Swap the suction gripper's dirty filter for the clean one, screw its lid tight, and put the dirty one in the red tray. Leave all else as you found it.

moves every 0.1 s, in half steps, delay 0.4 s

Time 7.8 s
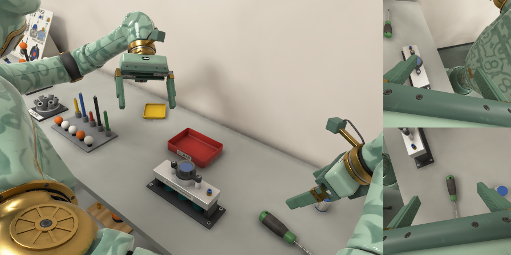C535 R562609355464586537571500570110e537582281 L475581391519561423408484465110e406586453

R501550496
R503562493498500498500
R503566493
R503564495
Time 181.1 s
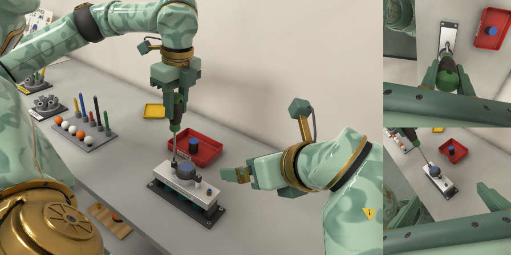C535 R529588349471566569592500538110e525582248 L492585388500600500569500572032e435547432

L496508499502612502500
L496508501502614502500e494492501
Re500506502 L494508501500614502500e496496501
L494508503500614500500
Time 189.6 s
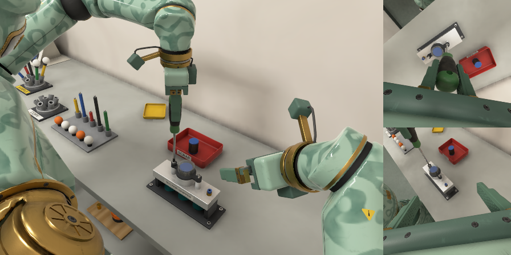C535 R529588349471566569592500538110e525583248 L491585389501600500489500599031e429532428

L500498500
L500496500500496500500
L500488500500484500500
L504480497500470500500
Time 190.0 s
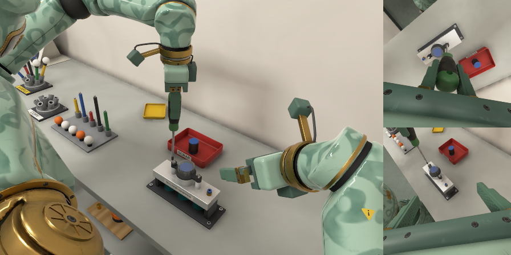C535 R529588349471566569592500538110e525583248 L491584389500600500489500599031e429531428

L512474490500462500500
L525476481500462500500
L543482470500462498500
L556490461502462498500
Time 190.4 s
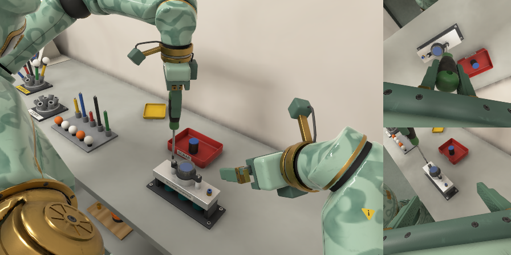C535 R529588349471566569592500538110e525583248 L492582389500600500478500597031e429530427

L556500461502462498500
L549504467500462498500
L535506478500462498500
L520506486500456498500
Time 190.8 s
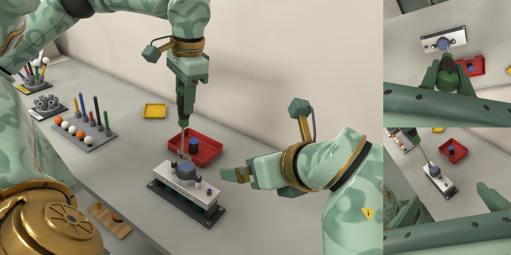C535 R529588349471566569592500538110e525583248 L500578383500600500451500587031e436529417

L507506495500432498500
L500502498500408500500
L496502501500396500500
L496502499500394500500e501508508
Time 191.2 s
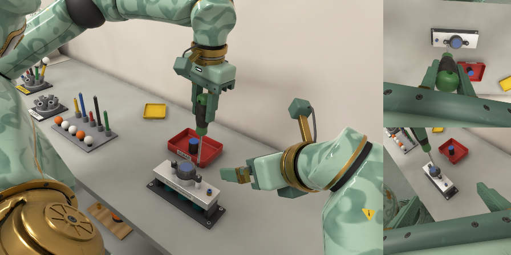C535 R529588349471566569592500538110e525583248 L508580377500600500427500568031e442532409

L496500499500392500500
L496500499500392500500
L496502499500392498500
L495500497502392498500
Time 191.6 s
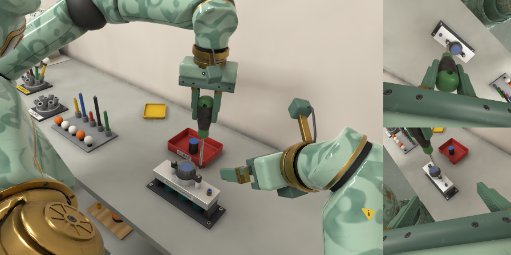C535 R529588349471566569592500538110e525583248 L508581377500600500400500501031e443533410

L495500497500394500500
L497500496500394500500
L499502496500390500500
L499502496500392500500
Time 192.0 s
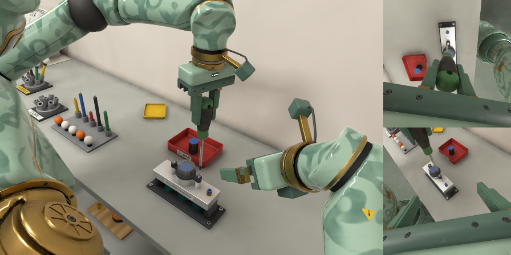C535 R529588349471566569592500538110e525583248 L507581377500600500438501422031e443533411

L499500496500394500500
L499500496500392500500e504510501
L501500496500392500500
L502502498500392500500
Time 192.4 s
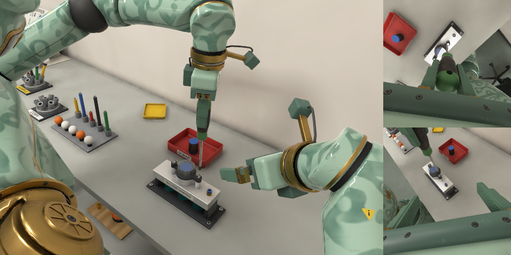C535 R529588349471566569592500538110e525583248 L507581376500600500514500401031e443534411

L502502498502392500500
L502500498502390500500
L502500500500392498500
L502500502500400498500
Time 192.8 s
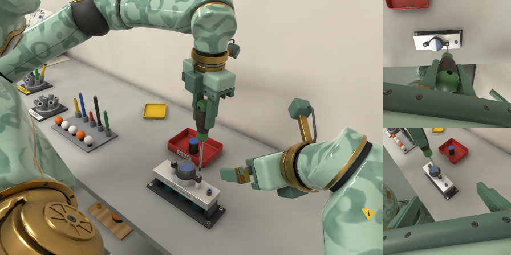C535 R529588349471566569592500538110e525583248 L507582375499600500575500434031e444536410

L500500502500438500500
L498500500500478500500
L498498498500496500500
hold
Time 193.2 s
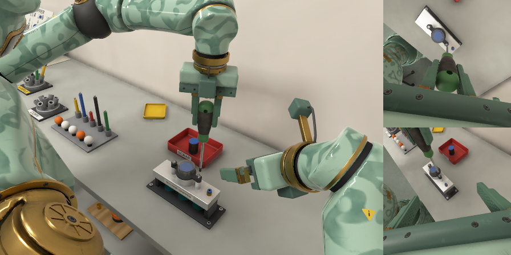C535 R529588349471566569592500538110e525583248 L508582376500600500599500513031e445537410

L498500498
L497506496
L497512496
L497516496
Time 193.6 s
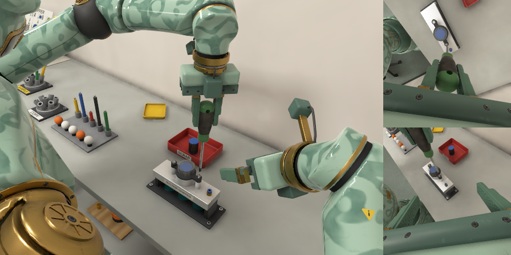C535 R529588349471566569592500538110e525583248 L508582375500600500598500517031e445537410

L498516498500506500500
L496508501500544500500
L496506501500584500500
L496506501500604502500
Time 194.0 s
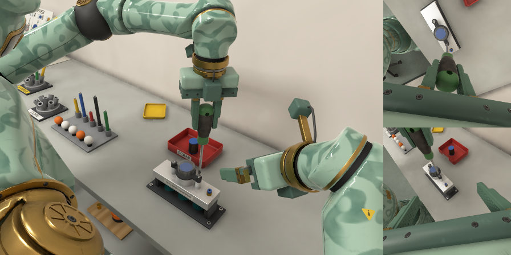C535 R529588349471566569592500538110e525583248 L508585375500600500599500517031e445539411

L496506501500608502500e500502502
L496506501500608500500
L496506501500608500500
L496506501500608500500
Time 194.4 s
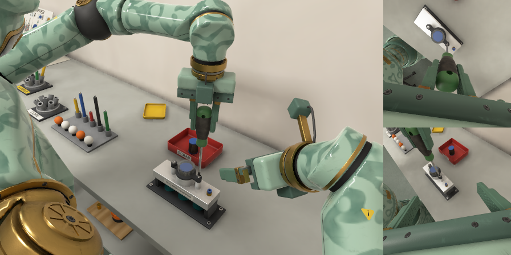C535 R529588349471566569592500538110e525583248 L507585375500600500590500457031e445538412

L496506503500610502500
L498506502500608502500
L498506502500608502500
L498506502500608502500
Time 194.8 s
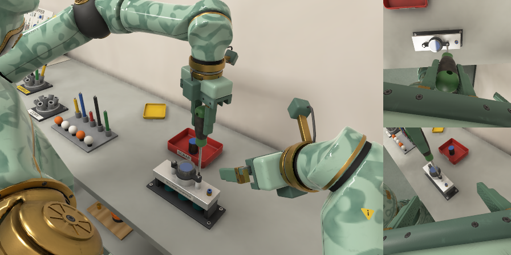C535 R529588349471566569592500538110e525583248 L507585375500600500541500409031e444537412

L498506502500608502500
L498506502500608502500
L500506502500608502500
L500506500500610502500
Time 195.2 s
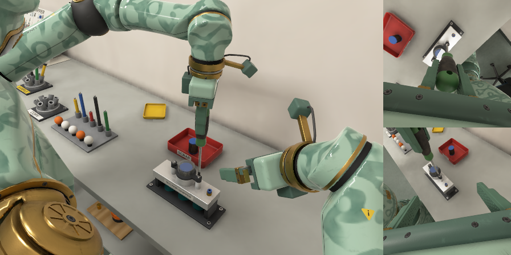C535 R529588349471566569592500538110e525583248 L507585376500600500463500407031e443536412

L500506500500608502500
L500506500500608502500
L500506500500608502500
L500506498500608502500
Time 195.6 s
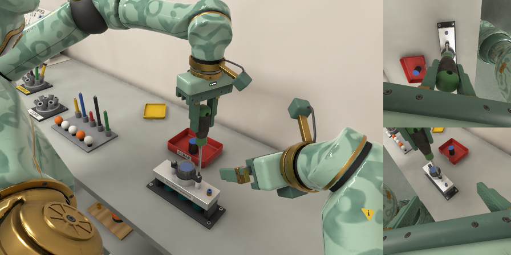C535 R529588349471566569592500538110e525583248 L507585376501600500404501471031e443535412

L502504498500600502500
L500502498500564502500
L498496498
L498490498498494502500
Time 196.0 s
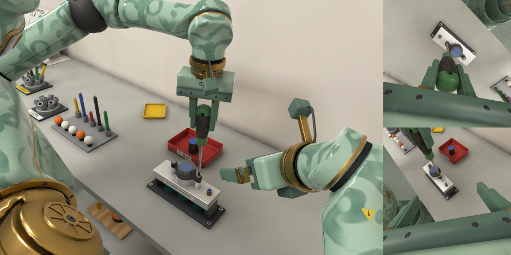C535 R529588349471566569592500538110e525583248 L507585376501600500412501548031e443534411

L498486498498472502500
L496490501500438500500
L496494501502406500500
L496498501500392500500e501506506
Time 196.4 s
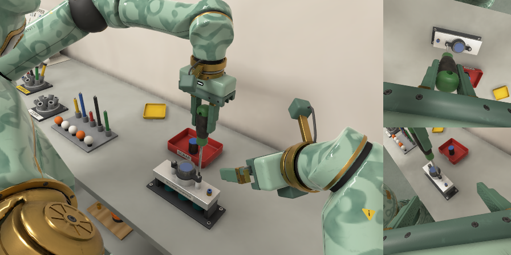C535 R529588349471566569592500538110e525583248 L508584376500600500421500561031e443534410

L496500499500390498500
L496498499500388498500
L496498499500388500500
L498498498500390500500
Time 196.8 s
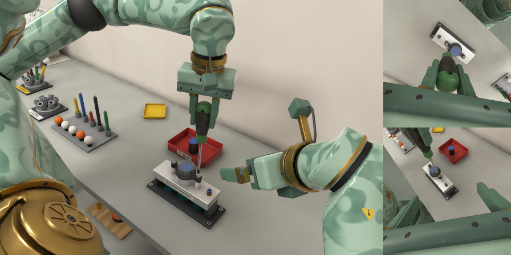C535 R529588349471566569592500538110e525583248 L507583376500600500400500504031e443533410

L498500498500390500500
L497500496500390500500
L499498496500388500500
L499498496502388500500
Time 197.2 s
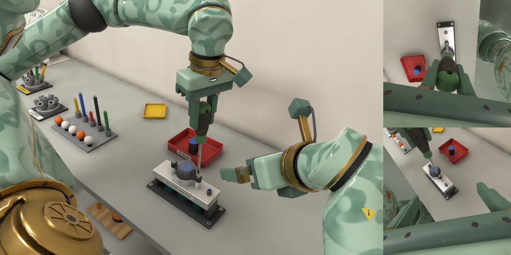C535 R529588349471566569592500538110e525583248 L506583376500600500438500422031e443534411

L500498498502390500500e504510501
L500498498500390498500
L502500498500390500500
L502500498500388500500
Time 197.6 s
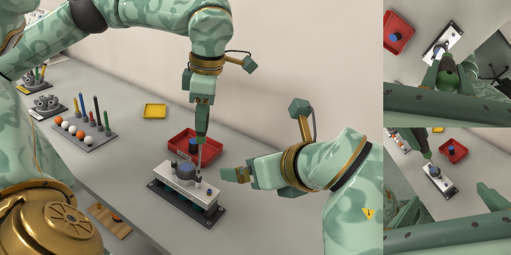C535 R529588349471566569592500538110e525583248 L506583375500600500506500400031e443534411

L502500498500388500500
L502498500500388500500
L502498500500388500500
L502498500500390500500
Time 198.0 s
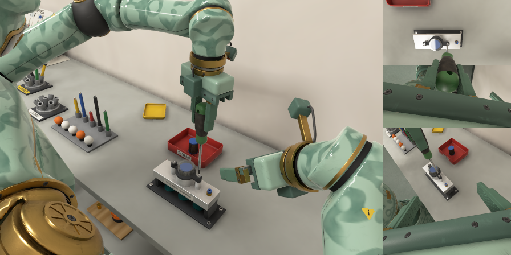C535 R529588349471566569592500538110e525583248 L507583375500600500578500438031e444537411

L502500500500388500500
L502500502500388500500
L502498502500398500500
L500498502500436500500
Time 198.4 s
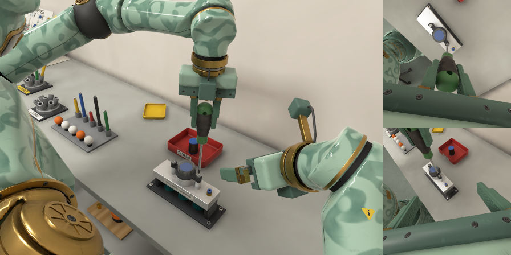C535 R529588349471566569592500538110e525583248 L508583375500600500596500527031e445538411

L500498500500476500500
hold
hold
L498510498
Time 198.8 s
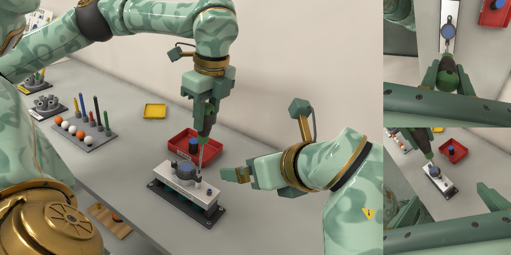C535 R529588349471566569592500538110e525583248 L508583375500600500566501576031e445539411

L498520498500508498500
L498516498500546500500
L495508497500586500500
L495508497502608502500
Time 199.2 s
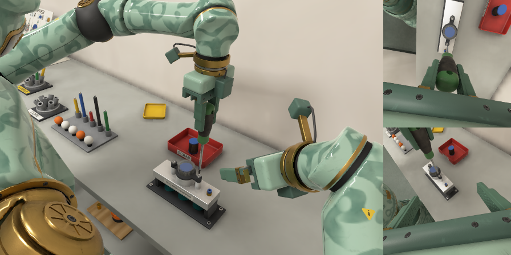C535 R529588349471566569592500538110e525583248 L508585375500600500565501576032e446539411

L496508499500612502500
L496508499500614502500
L494508499500614500500e499504506
L494508499500614500500
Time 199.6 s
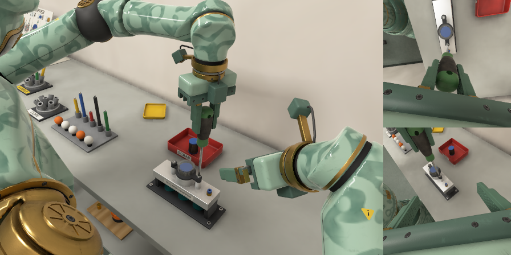C535 R529588349471566569592500538110e525583248 L508585375500600500594500533031e445539412

L496508501500612502500
L496508501500612502500
L496508501500614502500
L496508503500614502500
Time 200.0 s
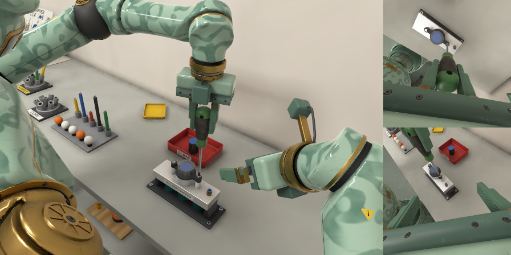C535 R529588349471566569592500538110e525583248 L507585375501600500588500452031e444538412

L498508502500612502500
L498508502498614502500
L498508502498612502500
L498508502498614502500
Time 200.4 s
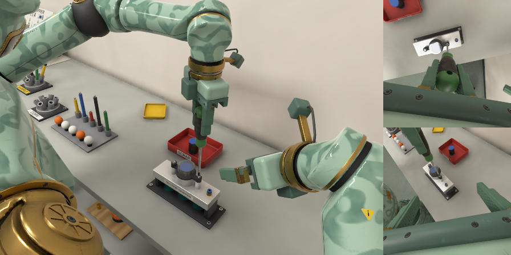C535 R529588349471566569592500538110e525583248 L506585375500600501513501401031e444536412

L498508500498614502500
L500508500498614502500
L500508500498612502500
L500508500498612502500
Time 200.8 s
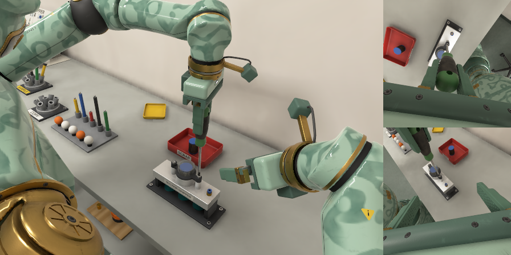C535 R529588349471566569592500538110e525583248 L506585376501600501443501418031e443535412

L500508498498614502500
L502508498498614502500
L501508496499608504500
L499504496498578502500
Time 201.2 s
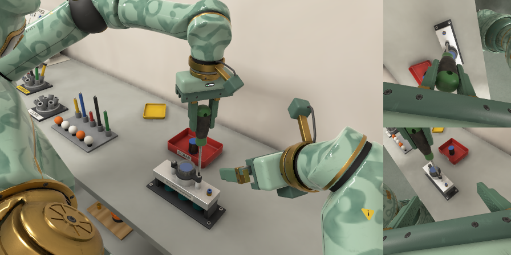C535 R529588349471566569592500538110e525583248 L507585376501600501401501487031e443534412

L497500496498544502500
L498494498498510502500
L498488498498478502500
L496488499498438502500
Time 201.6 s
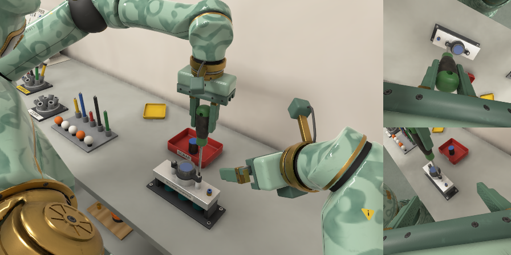C535 R529588349471566569592500538110e525583248 L507585376501600501418501557032e443534411

L496494501500406500500
L496498501502392500500
L496498501502390500500e499508508
L496498499500388498500
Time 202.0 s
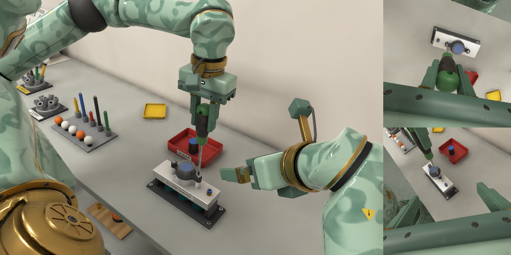C535 R529588349471566569592500538110e525583248 L507584376500600500410500543031e443533410

L496500499500390498500
L496500499500390500500
L497498496500388500500
L497498496500388500500
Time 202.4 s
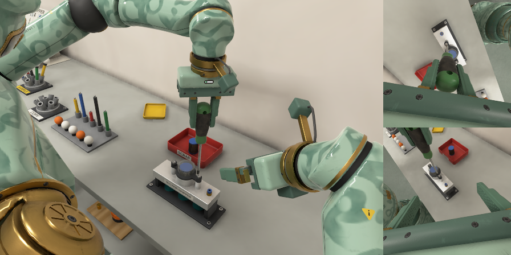C535 R529588349471566569592500538110e525583248 L507584376500600500407500463031e443534411

L497500496500390500500
L499500496500388500500
L501498496502388500500
L502498498502388500500
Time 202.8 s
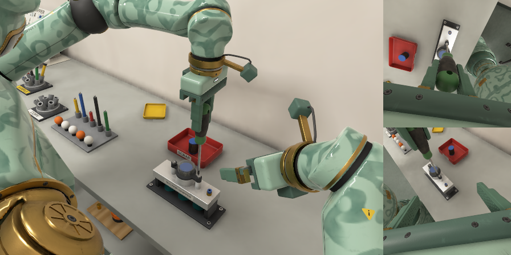C535 R529588349471566569592500538110e525583248 L506584376500600500465500406031e443535412

L502498498500388498500
L502500498500388498500
L502500498500388500500
L502498498500390500500
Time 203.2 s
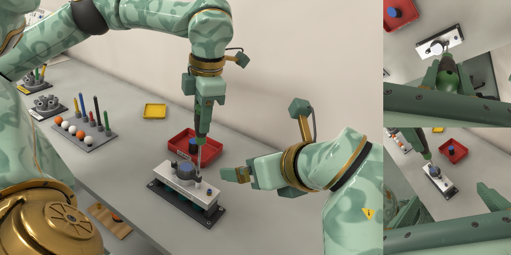C535 R529588349471566569592500538110e525583248 L507584375500600500555500416031e444535411

L502498500500388500500
L502498502500388500500
L502500502500388500500
L502500502500388500500
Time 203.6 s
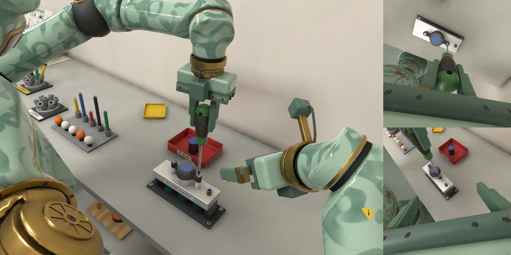C535 R529588349471566569592500538110e525583248 L507584375500600500599500485031e444537411

L502498502500396500500e503514504
L500498502500436500500
L500500500500478500500
L500498500
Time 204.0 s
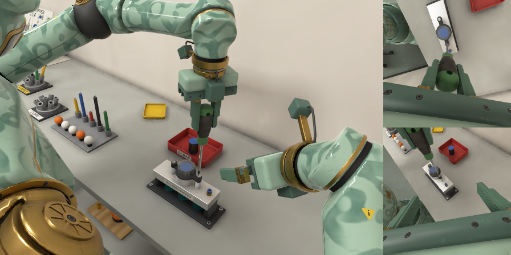C535 R529588349471566569592500538110e525583248 L508584375500600500583500555031e445538411

hold
L498500500
L498508500
L500516498500506500500
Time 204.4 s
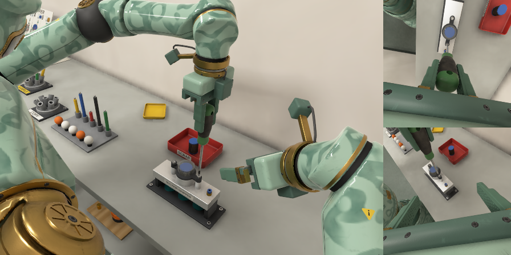C535 R529588349471566569592500538110e525583248 L508584375500600500564500577031e446539411

L498512498500544500500
L495506497500588500500
L495506497500608500500
L496506499500612502500
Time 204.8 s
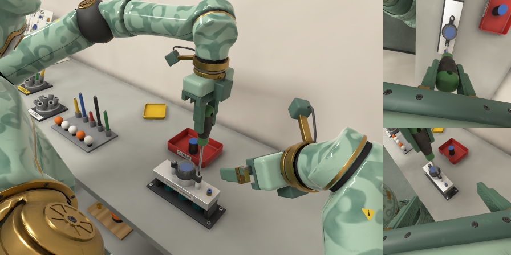C535 R529588349471566569592500538110e525583248 L508585375500600500566500576032e446540412

L496506499500614502500
L496506499500612502500
L494506499500612502500
L494506501500612502500
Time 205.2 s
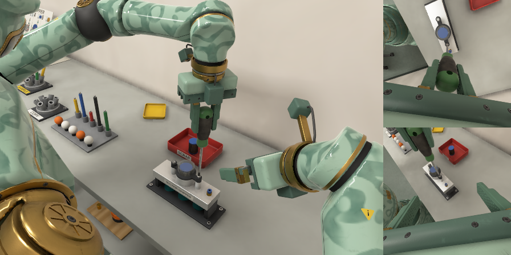C535 R529588349471566569592500538110e525583248 L508585375500600500599500513031e445538412

L494506501500614502500
L494506501500614502500
L496506503500614502500
L496506503500614502500
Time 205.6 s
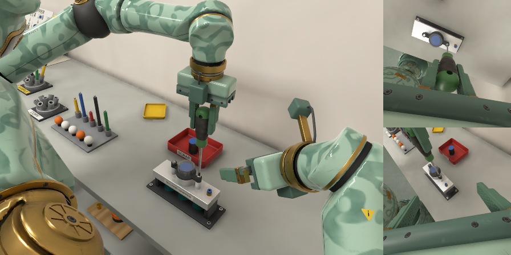C535 R529588349471566569592500538110e525583248 L507585375500600500576500435031e444537412

L496506503500612502500
L496506503500612502500
L498506502500614502500
L500506502501614504500
